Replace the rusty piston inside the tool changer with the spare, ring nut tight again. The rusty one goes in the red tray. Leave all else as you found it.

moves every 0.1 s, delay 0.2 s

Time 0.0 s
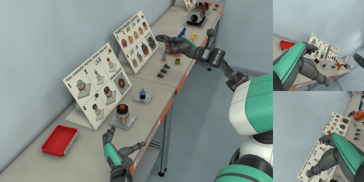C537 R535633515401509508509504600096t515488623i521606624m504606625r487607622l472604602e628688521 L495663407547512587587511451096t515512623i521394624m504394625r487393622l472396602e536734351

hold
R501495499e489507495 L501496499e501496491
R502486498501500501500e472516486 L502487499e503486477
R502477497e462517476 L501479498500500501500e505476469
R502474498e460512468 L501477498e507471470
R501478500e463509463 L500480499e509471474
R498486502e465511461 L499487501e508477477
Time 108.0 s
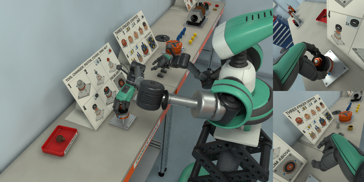C537 R526697575423563513517500599026t515518624i515576625m506543574r490540566l479539560e609724580 L485718508500600500563499578054t516488624i524419625m506418625r490459565l479461559e515649446

L499500498500556500500t502458487i498521496m500521495r500500497e510498450
L499500498500556501500r500500497l501499498
L499500498500556501500t501459487i499519496m500519495r500500497l501499498
L499501498500555500500t500463490i499516497m500516496l500499498e515510457
L499501498500553500500t499470493i499513498m500514497r500499497l500500498
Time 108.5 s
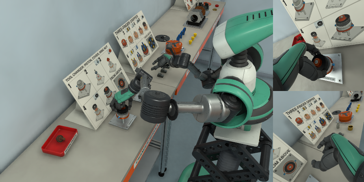C537 R526697575423563513517500599026t515518624i515576625m506543574r490540566l479539560e610723580 L486718508501600500600499496050t517486625i523422625m506421625r490459561l479460555e519647424

L499501498500548500500t498475495i499510499m500511498l500499498
L498502498500542500500t497480496i499509499m500509498
L498502498500539500500t497482497i499508499m500509498r499499499l500499499
L498502498501539500500t497480497i499509499
L497502498500539500500t498473494i499513498m500513497r500499499
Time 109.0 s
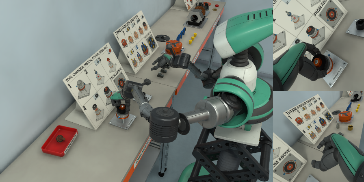C537 R526697575423563513517500599026t515518624i515576625m506543574r490540566l479539560e611723580 L486718508501600499558499419051t517486625i524421625m506420625r490458557l479459551e525651409

L498501498500540499500t500462490i498518497m499518495r500499499
L498502499500545499500t500459487i498520496m499520494
L498502499500551499500t500459487i497521496m499521494
L498501499500555500500t500460488i498520496m500520494e481509542
L498501500500556500500t499463490i498519497m500519495
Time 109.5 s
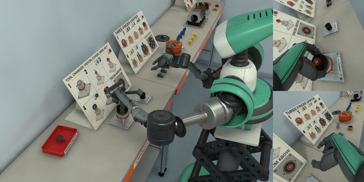C537 R526697575423563513517500599026t515518624i515576625m506543574r490540566l479539560e611723580 L486718508500600500487500401050t517486624i524421625m506420625r490457556l478459551e522657413

L498501500499557500500t499468492i498516497m500517496
L499501500499556500500t498473494i498514498m500514497e489502558
L499501501499550499500t498477495i498512498m500512497
L499500501499542500500t498480496i498510499m500511498
L500500501499527500500
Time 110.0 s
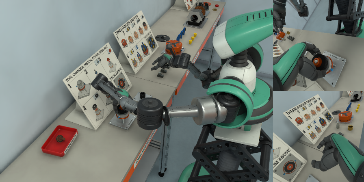C537 R526697575423563513517500598026t515518624i515576625m506543574r490540566l479539560e610723580 L486718507500600501409500459051t516485624i525421625m506419625r490457556l478459551e514661437

Lt500475495i498513498m500514497
Lt501466491i498517497m499518495
Lt502462489i498520496m499520494
L500500501t501468492i498516497m500517496
L500500501500498500500t500488498i499506499m500506499
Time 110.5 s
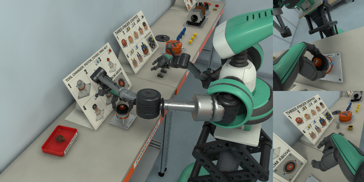C537 R526697575423563513517500599026t515518624i515576625m506543574r490540566l479539560e610723580 L485718507501600500400501498051t515486624i524421625m506420625r490457556l478459551e514661449

L500500501500495500500t500501500i500499500m500499500
L500500501500494500500t500501500i500498500m500499500
L500500501500492501500t500502500i500498500m500498500
L500501500500475501500t500502500i500498500m500498500e500497476
L500500500500456500500t500505500i500495500m500495500r500500501l500500501
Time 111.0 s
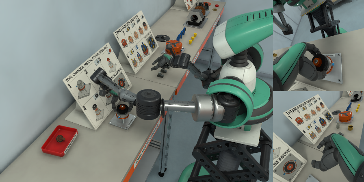C537 R526697575423563513517500599026t515518624i515576625m506543574r490540566l479539560e610723580 L485718508500600500400500491055t515488624i524419625m506418625r490457556l478459551e514662448

L500500499501446500500t500506500i500494500m500495500r500503503l500501503e507498445
L500500498502444500500t500504500m500497500r500502506
L500499499502443500500i499499500r500501504l501502505e516493445
L500498500501443500500r500500503l500500503
L501499500501448500500r500500502l500500503
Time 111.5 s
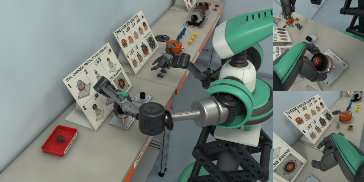C537 R526697575423563513517500599026t515518624i515576625m506543574r490540566l479539560e610723580 L485719507500600499440499420067t515494624i524412625m506412625r490459560l478460554e516661427

L501499500502453500500r500500502l500500502e515483473
L500499500501457501500r500500502
L500499500501460501500r500500502l500500501
L501500501501462500500r500500502l500500501
Re500501500 L501499501501462500500e501500498
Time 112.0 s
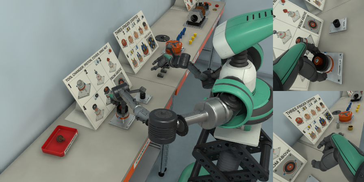C537 R526697575423563513517500599026t515518624i515576625m506543574r490540566l479539560e610723580 L485719507500600499525499403067t515494624i523413625m506412625r490459564l478460558e524653410

Re500501500 L500499500500459500500e497507503
L499500500500455500500
L499499501500450501500l501501501
L500499501500446501500e484492537
L501499501500444501500
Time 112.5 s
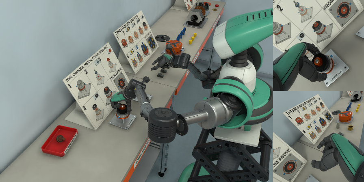C537 R526697575423563513517500599026t515518624i515576625m506543574r490540566l479539560e610723580 L485719507501600500585499447067t515494624i523413625m506412625r490459566l478460559e524652410

L500499501500443500500e484495552
L501500500499443500500
L501499500499444500500e490503551
L502500500499449499500
L502500500499457499500e498499539
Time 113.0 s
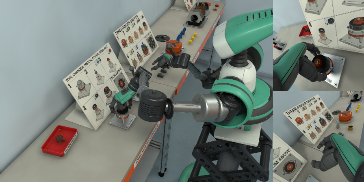C537 R526697575423563513517500598026t515518624i515576625m506543574r490540566l479539560e610723580 L485718508500600501589500545067t515494624i523413625m506412625r490459566l479461560e516650432

L502499500499472499500e501493526
hold
hold
hold
L499500500500502499500t500498500i500502500m500502500
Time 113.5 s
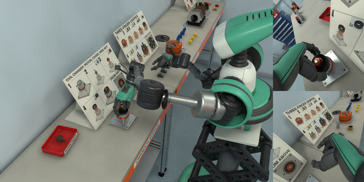C537 R526697575423563513517500599026t515518624i515576625m506543574r490540566l479539560e610723580 L486718508500600500555500584067t515494624i523413625m506412625r490459566l479461560e515649448

L500500500500505500500t500492500i500508500m500507500
L501499500500506500500t500487500i500513500m500512500
L501499500500510500500t500488500i500512500m500512500
L499500500500526500500t500495500i500502500m500502500e502493480
L499500500500544500500t501478497i499509499m500508498r500500498l500499498
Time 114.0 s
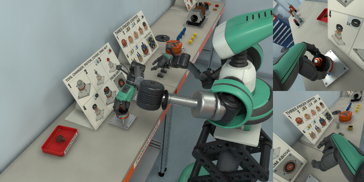C537 R526697575423563513517500599026t515518624i515576625m506543574r490540566l479539560e610723580 L486718508500600500560500580053t515488624i524420625m506420625r490459566l479461560e515649447

L500500500500553500500t503463491i499516497m499514495r500500497l501500497e506493457
L500500499500555500500t504458487i498519496m499517494l501500497
L499500499500555500500t504457486i498522495m500520494r500500497l501500497e512503449
L499500499500555500500r500500497
L499501499500554500500t502458487l500500498
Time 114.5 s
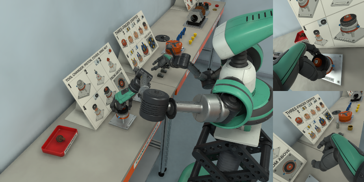C537 R526697575423563513517500599026t515518624i515576625m506543574r490540566l479539560e609724580 L486719508501600500600499507050t516486624i523421625m505421625r490460563l479461557e517647429

Re500501501 L499501499500552500500r500500497l500500498e515508466
L499501499500547500500
L499501499501542500500r500499497l500499498
L499501498501538500500
L498501498500537500500
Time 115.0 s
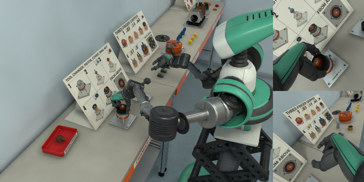C537 R526697575423563513517500599026t515518624i515576625m506543574r490540566l479539560e610723580 L486718508500600499565499424050t516486624i524421625m506421625r490460559l479461553e524650410

L498502499500538499500r499499499l500499499e495517504
L498502499500540499500e492525509
L498502499500545499500e488528518
L499502499500548499500r500499499l500499499
L499502499500541499500
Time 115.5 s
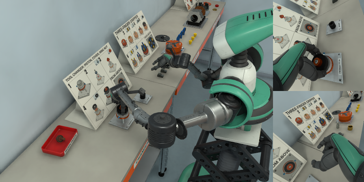C537 R526697575423563513517500599026t515518624i515576625m506543574r490540566l479539560e610723580 L486718508499600500499500400050t516486624i524421625m506421625r490458557l478459552e523658410

L499501499500529499500
L499501499499515499500
hold
hold
L499501499500505499500
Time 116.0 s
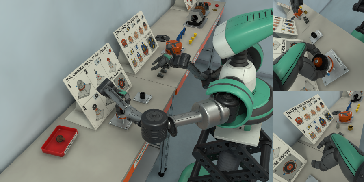C537 R526697575423563513517500599026t515518624i515576625m506543574r490540566l479539560e610723580 L486718508499600501447500415050t517486624i524421625m506421625r490458556l478458551e518664421

L499501499499511499500
L499501500499513499500
L499501499499513500500
L500501499500514500500t500458487r500499500
L500501499499514499500e496498515
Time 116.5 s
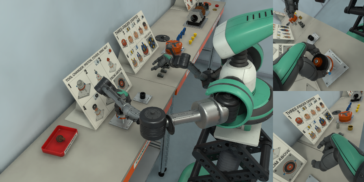C537 R526697575423563513517500599026t515518624i515576625m506543574r490540566l479539560e610723580 L486718508500600501435500424050t517486624i524421625m506421625r490458556l478458551e517664425

L499501499499513499500
L499501500499513500500
L500501499499514500500
L500501499499514500500
L500501500499514499500
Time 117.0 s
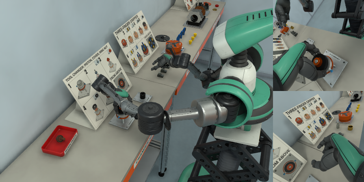C537 R526697575423563513517500599026t515518624i515576625m506543574r490540566l479539560e610723580 L486718508500600501419500442050t517486624i524421625m506421625r490457556l478458551e515664431

L500501499499514499500
L500501499500511500500t498458486i498523495
L500501499500507500500
L500501499499506500500t496459486
L500501499499506500500
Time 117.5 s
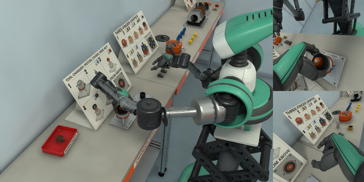C537 R526697575423563513517500599026t515518624i515576625m506543574r490540566l479539560e610723580 L485718508500600501408500460050t519486624i523421625m505421625r490457556l478458551e514665438

L500500500500500500500t495459486
hold
hold
L500500500500501500500
Lt495459487
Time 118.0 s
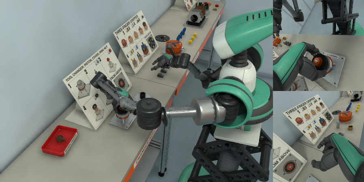C537 R526697575423563513517500599026t515518624i515576625m506543574r490540566l479539560e610723580 L485718508500600501408501461050t518485624i523420625m505421625r490457556l478458551e514665439

Lt495464490i499520496m501517495
Lt497485498i500508499m501507499
L500499500t500501500i500499500m500499500
L500498500
Lt499501500i500498500m500498500
L500498500t499501500i500498500m500498500
L500496500t499504499i500496500m500496500
L500489500t498510499i500491500m500491500r500500503l500501501
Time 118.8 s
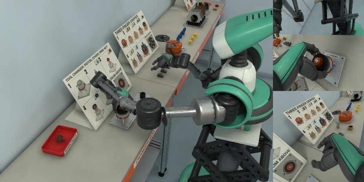C537 R526697575423563513517500599026t515518624i515576625m506543574r490540566l479539560e610723580 L485718508500600501408501462056t518488624i523418625m505418625r490457556l478458551e514665439

L501479500t498507500i500493500m501493500r500502506l501502505
L504467498t498503500i500498500m501497500r500501504l500502504
L509458496m501501500r500502505l501501506e502482491
L517457492e503481484
L524462489r500502503l501501504
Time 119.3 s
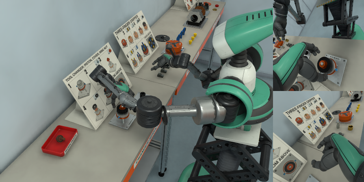C537 R526697575423563513517500599026t515518624i515576625m506543574r490540566l479539560e610723580 L486707507500600501407500462071t516496624i523410625m506411625r490458561l478460555e514662438

L523472489t500499500r500500502l500500502
L518480492r500500502l500500501
L510490496
hold
L500499500
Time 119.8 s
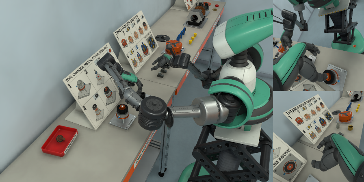C537 R526697575423563513517500599026t515518624i515576625m506543574r490540566l479539560e610723580 L496691502499600501407500462069t516495624i523411625m506412625r490460566l479461560e516655428

hold
hold
hold
hold
hold
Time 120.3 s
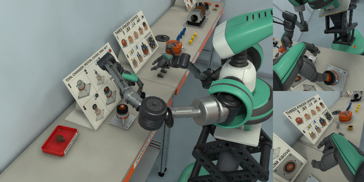C537 R526697575423563513517500599026t515518624i515576625m506543574r490540566l479539560e610723580 L497691502500600501407500462069t516495624i523411625m506412625r490460566l479461560e516655428

hold
hold
hold
hold
